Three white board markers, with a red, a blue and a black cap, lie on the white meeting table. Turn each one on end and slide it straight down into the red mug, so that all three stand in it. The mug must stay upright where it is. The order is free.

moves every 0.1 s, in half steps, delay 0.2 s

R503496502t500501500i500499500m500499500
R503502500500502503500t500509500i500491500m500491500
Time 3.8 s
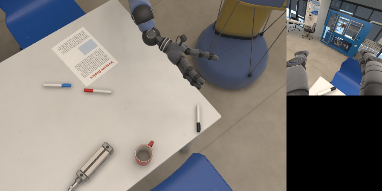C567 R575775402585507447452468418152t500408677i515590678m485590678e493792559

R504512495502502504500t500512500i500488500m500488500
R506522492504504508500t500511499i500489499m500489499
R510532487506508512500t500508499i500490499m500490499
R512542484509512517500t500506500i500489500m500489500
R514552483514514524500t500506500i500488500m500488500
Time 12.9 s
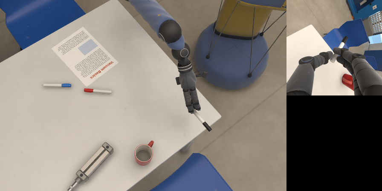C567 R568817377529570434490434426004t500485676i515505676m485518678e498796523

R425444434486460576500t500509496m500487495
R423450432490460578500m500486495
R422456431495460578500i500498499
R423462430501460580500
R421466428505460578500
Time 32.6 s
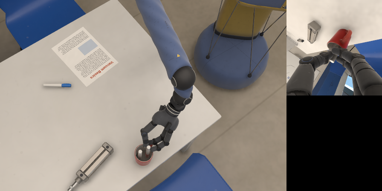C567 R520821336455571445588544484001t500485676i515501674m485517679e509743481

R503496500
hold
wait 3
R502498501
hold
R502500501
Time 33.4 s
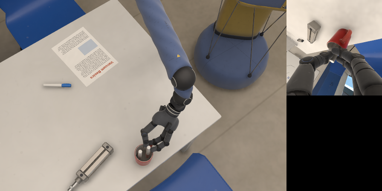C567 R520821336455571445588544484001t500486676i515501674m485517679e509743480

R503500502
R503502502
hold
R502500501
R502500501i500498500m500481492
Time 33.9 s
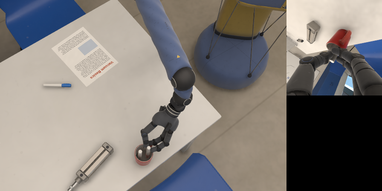C567 R520822336455571445588544484001t500486676i515501674m485517679e509744480

R502502501
hold
R502496501
Rt500510496i500499499
hold
R503496502
hold
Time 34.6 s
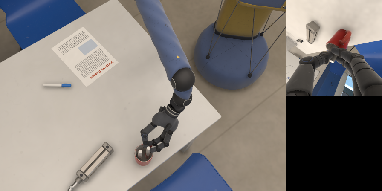C567 R520823336455571445588544484000t500485677i515500674m485517679e509744480

hold
R502494501t500508497m500485494
R502494501502500501500t500503499m500494498
Rt500499500i500501500m500501500
R503492502t500498500i500502500m500502500
Rt500497500i500504501m500503500
R502492501t500496500i500505501m500503500
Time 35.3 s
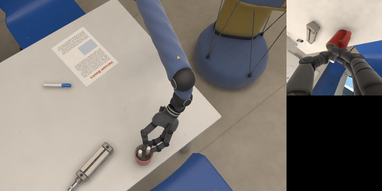C567 R520822336455571446588544485004t500484677i515501674m485519679e510744480

R502492501t500489500i500519502m500509499
R503488502t500491500i500520503m500506499
R505474504i500517502m500503499
R507458508
R507436513i500504501
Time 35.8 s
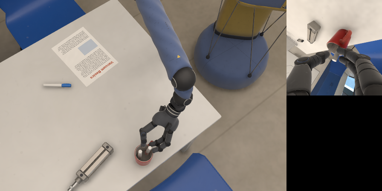C567 R520820336455571446588544485028t500473677i515521677m485526678e510743480

R502422520502498504500i500502501
R476422540515488520500
R444438562529476535500i500501500e484464533
R418460576536470541500e477470546
R407478580539470541500e473484555
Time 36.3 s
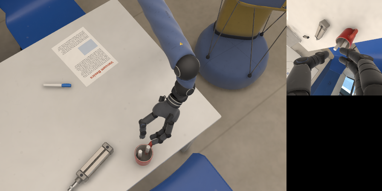C567 R517805342452570447585553493030t500473677i515525678m485526678e508738483

R403494579540472539500e474494553
R402500576540472539500
R402506576543472536500
R404510577544474534500
R405514576544474532500
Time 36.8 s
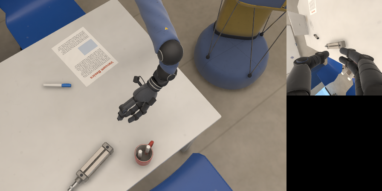C567 R489802364440568458554573541030t500473677i515526678m485526678e500733501

R405518576545474530500e480508548
R404522577546474529500e481506546
R405524576549474528500
R405528576552474525500
R407532574551476522500
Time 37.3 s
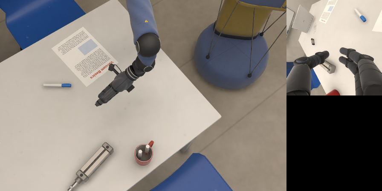C567 R463808384431566470522558578030t500473677i515526678m485526678e494735514

R408536573552474521500
R409540571555474520500e492516527
R413544569556474519500e495512516
R416548569556474516500e494514511
R422556564556476513500e499514504
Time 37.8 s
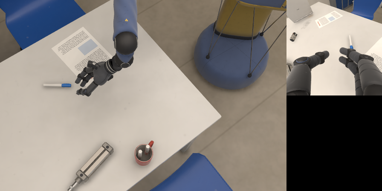C567 R439819403425565484493515599030t500473677i515526678m485526678e492739523

R430562557554478509500e502516491
R448562543543480506500e501514486
R465558531532486505500
R484546518518492504500
R494536508
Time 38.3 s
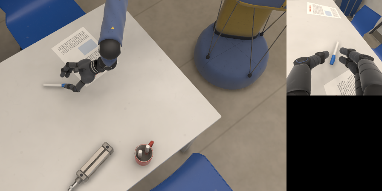C567 R422835416422563497475473593030t500473677i515526678m485526678e492742522

R499516504
R502504504
R503496502
hold
hold
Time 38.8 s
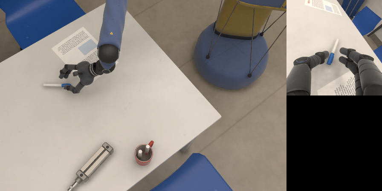C567 R421840417422562498474470592030t500473677i515526678m485526678e492743521

R504500501
R506504499
R508506499501502498500
R508506499
R507506498
R504506501
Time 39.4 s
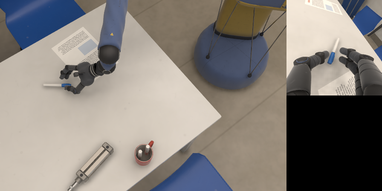C567 R421842417422563499474470592030t500473677i515526678m485526678e492744520

R504506501
R504506501
R503508500
R502508501
R502508501
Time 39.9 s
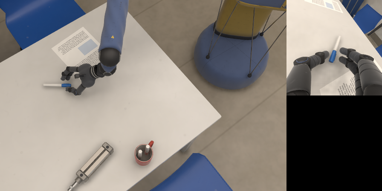C567 R422845417422563499474470592030t500473677i515526678m485526678e492745518

R503506502
R503506502
R503506502
R502508501
R500494503
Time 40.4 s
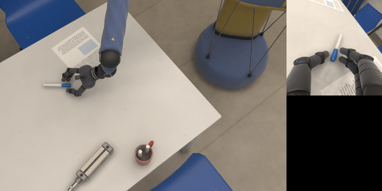C567 R422848417422563499474470592030t500473677i515526678m485526678e493745518

hold
hold
R503496502
hold
hold
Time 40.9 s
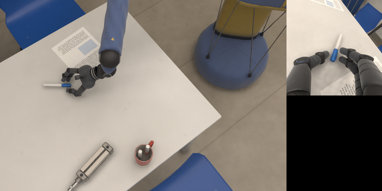C567 R422848417422563499474470592030t500473677i515526678m485526678e492746518

R502496501500502500500t500505500i500495500m500495500
R502498501
Rt500505500i500495500m500495500
R503498502t500505500i500495500m500495500
Rt500505500i500495500m500495500
Rt500505500i500495500m500495500
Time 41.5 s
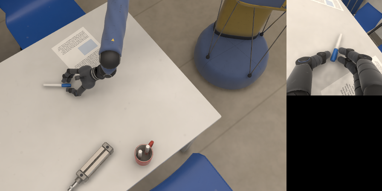C567 R422848417423563500475470592020t500478677i515521678m485521678e493746517

R502496501t500505500i500495500m500495500
Rt500501500i500495500m500499500
Ri500495500
Ri500495500
Ri500495500
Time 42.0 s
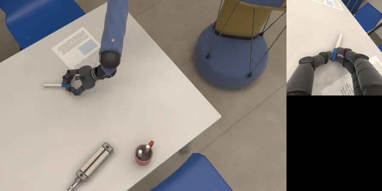C567 R422848417423563500475470592010t500483677i515513678m485517679e493746517

Rt500503499i500499499m500497499
R503494502t500508497i500496498m500493498
R504478501t500513495i500493497m500489496
R506458499497500500500t500513494i500493496m500488495
R513436493490498500500t500512495i500494497m500486495
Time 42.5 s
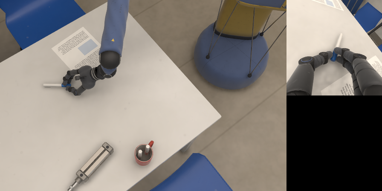C567 R422848417423563500475470592005t500485676i515507677m485517679e493745517

R522420484481498498500
R535406474467498494500t500510496
R548400461455496490500m500485494
R559400454447494484500
R565406446444494477500
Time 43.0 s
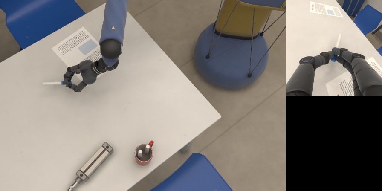C567 R428830412424564487473487595000t500487675i515502674m485518679e489743532

R570416440443494468500
R573422435444494464500e492504552
R576428432449494458500
R581432429455494454500
R582440427459494448500
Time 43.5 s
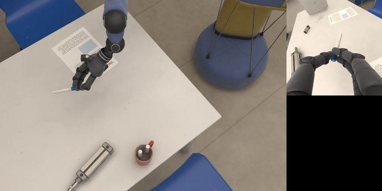C567 R445808396442566453474539588000t500487675i515502674m485518679e488744547

R583444426466494443500
R583448423472494438500
R584452421478496437500
R586458420486496436500
R587462418495496435500e513472421
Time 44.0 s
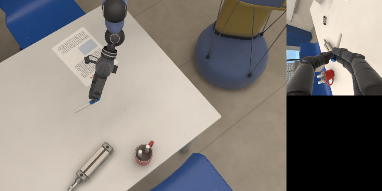C567 R466795376476569432500570571000t500487675i515502674m485518679e488742542

R589464415503496434500e520468404
R588468417511498435500e527468391
R586474420516498437500
R580480423522498443500
R571488431525500451500t500509497i500499500m500484494
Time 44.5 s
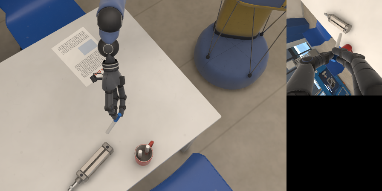C567 R487787356514571431535561571000t500487675i515502674m485518679e492736524

R560492443526500460500
R546496460523500470500
R533498475518500481500
R517498488510500490500
hold
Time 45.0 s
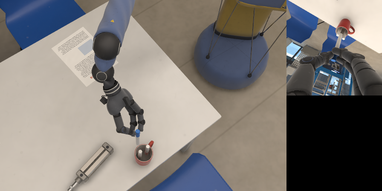C567 R505785340545573448555524580000t500487676i515502675m485517679e506729490

R503496502
hold
R504498501
R506506492502504501500
R510516485503506502500
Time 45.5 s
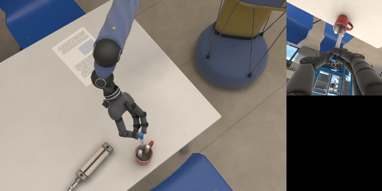C567 R506785339547573450555520581000t500487676i515502675m485517679e507728488

R508534486503506502500
R505550494502504501500
R502568501
R502574504
R501564506
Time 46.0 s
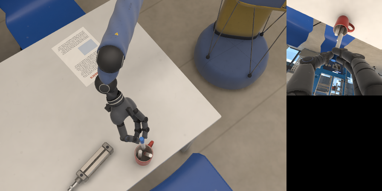C567 R507794336544574450558519579000t500487676i515502675m485517679e507733486

R501552508
R502538507
R502530507
R502514504
Re503502492
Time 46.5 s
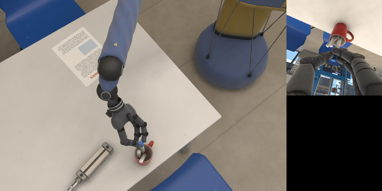C567 R507809337544574450558519579000t500487676i515502675m485517679e505741487

hold
hold
hold
hold
hold
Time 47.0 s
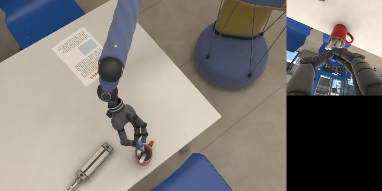C567 R507811337544574450558519579000t500487676i515502675m485517679e505740488

hold
R503500502
R502504501
R502508501
R502508501
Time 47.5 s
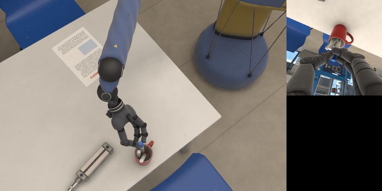C567 R507812337544574450558519579000t500487676i515502675m485517679e505741488

R503508502
R503506502
R503506502
R503506502
R502506501502502501500
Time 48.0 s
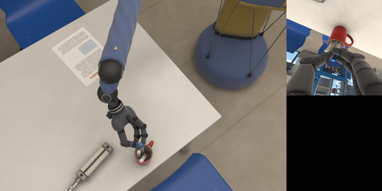C567 R507815337544574450558519579000t500487676i515502675m485517679e505742488

R502506501m500483493
R503506502501500498500
R502508504
R503508502500500500500
R502508501
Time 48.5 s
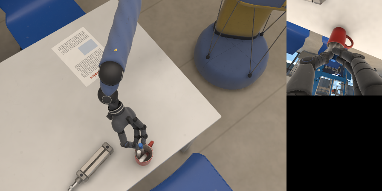C567 R507817337544575450558518579000t500487676i515502675m485517678e505743487

R502506501
R503506502
R503504502
R503502502
R502500501
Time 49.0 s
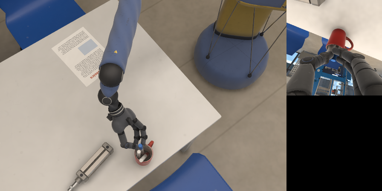C567 R507820337544575450558518579000t500487676i515502675m485517678e505744487

R502500501
R503500502
R503500502
R503500502
R502500501
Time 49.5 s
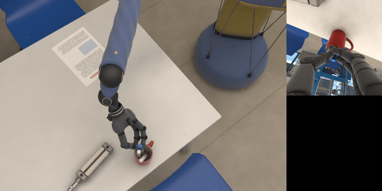C567 R507822337544575450558518579000t500487676i515502675m485517678e505745487

R503502502
hold
R502496501
R502496501
hold
hold
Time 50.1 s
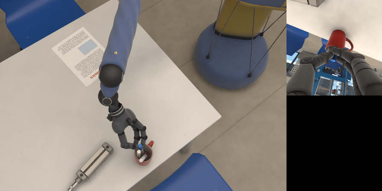C567 R507822337544575450558519579000t500487676i515502675m485517678e505745487

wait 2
R503496502t500506498m500489496
R503494502t500501499i500499500m500497499
Rt500499500i500501500m500501500
R503492502t500498500i500503500m500502500
Rt500497500i500505500m500503500
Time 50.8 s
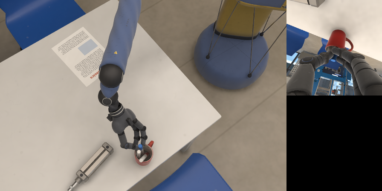C567 R507822337544575450558518579002t500485676i515501675m485518679e505745487

R502492501t500495500i500509501m500505500
R502490501t500487500i500521503m500512500
R503488502t500488500i500520503m500509499
R502480504i500516502m500504499
R498470506
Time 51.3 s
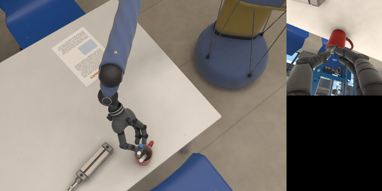C567 R507820337544575450558518579028t500473677i515520677m485528679e505745487

R495456509
R493446515
R486434522i500501500
R479428530
R473430535
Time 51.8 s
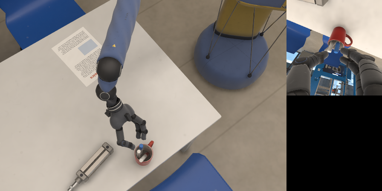C567 R504809339544575450558519579035t500470677i515528678m485529678e504740490

R469440539
R470454538
R476464534
R482474526
R487482520
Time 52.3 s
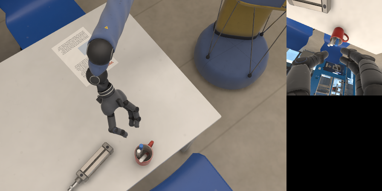C567 R496796348544575450558519579036t500470677i515528678m485529678e502734496

R495490513
hold
hold
hold
hold
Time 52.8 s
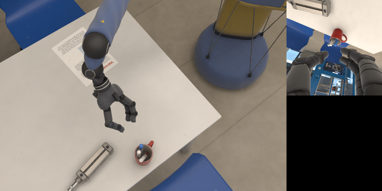C567 R494794351544575450558519579036t500470677i515528678m485529678e501733498

hold
hold
hold
hold
hold
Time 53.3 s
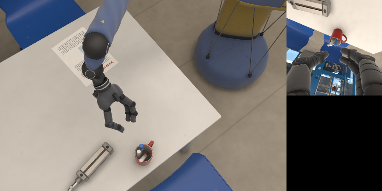C567 R494794351544575450558518579036t500470677i515528678m485529678e501733498

hold
hold
hold
hold
hold
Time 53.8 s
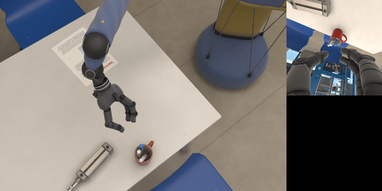C567 R494794351544575450558518579036t500470677i515528678m485529678e501733498

hold
hold
hold
hold
hold
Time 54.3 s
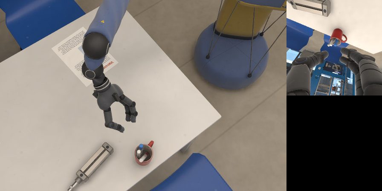C567 R494794351544575450558518579036t500470677i515528678m485529678e501733498

done
